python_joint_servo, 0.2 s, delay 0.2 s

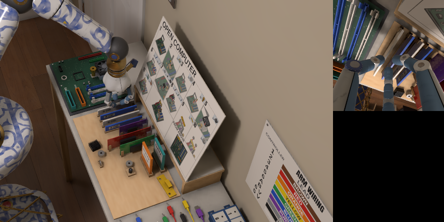R joints -40 47 -50 103 45 52 58, 525 25 67, 0 0 -100, 0 -100 0, 18, tips 0 -17 147, 15 9 146, -15 9 146. Torso joints 522. Base. Camera 121 -1083 1516, 29 55 -78, 91 -40 6
arm.servo_j([-0.692, 0.819, -0.881, 1.805, 0.794, 0.914, 1.018])
arm.gripper.move(0.018)
arm.move_thumb(0.000, -0.017, 0.147)
arm.move_index(0.015, 0.009, 0.146)
arm.move_middle(-0.015, 0.009, 0.146)
torso.move(0.522)
base.move(0.000, 0.000, 0.000)

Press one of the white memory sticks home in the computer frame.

arm.servo_j([-0.686, 0.834, -0.858, 1.822, 0.815, 0.882, 1.004])
arm.move_index(0.015, 0.009, 0.147)
arm.move_middle(-0.015, 0.008, 0.146)
